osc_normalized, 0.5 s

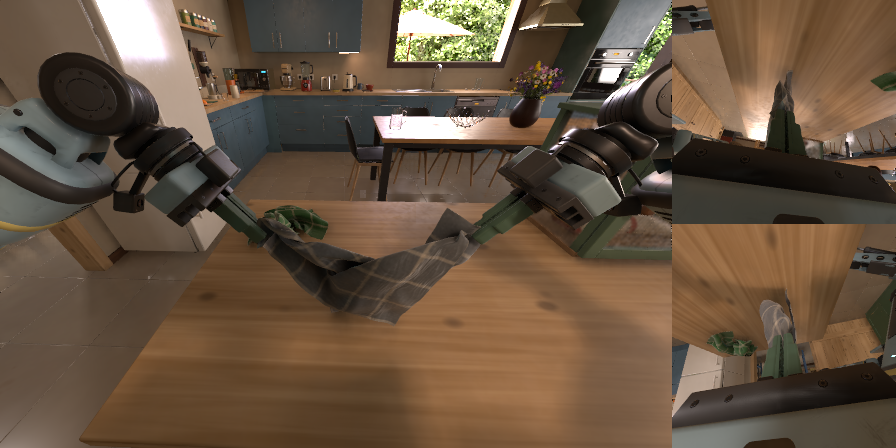R 497 -212 1017, 0 60 -80, -100 0 0, 2. L 500 117 1016, -1 -59 -81, 100 -1 0, 2. Base. Head 0 35. Camera 235 0 1215, 82 0 -57, 0 -100 0

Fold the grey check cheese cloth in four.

[-0.021, -0.136, -0.319, -0.033, -0.009, 0.009, 0.97, -0.025, -0.063, -0.310, 0.016, 0.012, 0.003, 1.00, 0.000, 0.000, 0.000, 0.000, 0.000]
